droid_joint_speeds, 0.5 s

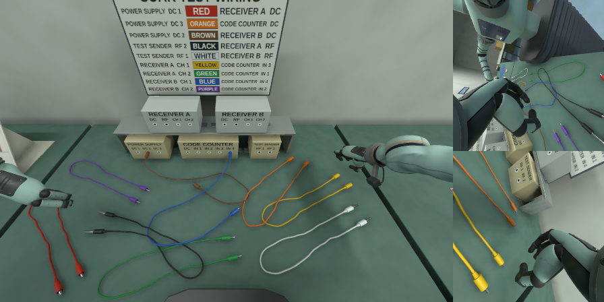R joints 66 91 -80 105 66 -33 25, 528 -413 79, 17 -30 -94, 87 50 0, 14, tips 14 21 91, 14 58 92, 5 37 62. L joints 100 121 -103 123 164 -75 -93, 332 352 201, 32 -12 -94, 35 94 -1, 8, tips 14 -24 90, 15 -55 92, 5 -36 62. Torso joints 228. Base. Head 0 39. Camera 152 0 551, 68 0 -73, 0 -100 0

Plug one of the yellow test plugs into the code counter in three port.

[-0.13, -0.11, 0.02, -0.07, -0.22, 0.08, 0.10, 0.85, -0.002, 0.004, 0.000, 0.000, -0.004, -0.002, 0.000, 0.000, 0.000, 0.00, 0.00, 0.00, 0.00, 0.00, 0.00, 0.00, 0.90, 0.000, 0.000, 0.000, 0.000, 0.000, 0.000, 0.000, 0.000, 0.000, 0.000, 0.000, 0.000, 0.000, 0.00, 0.00]
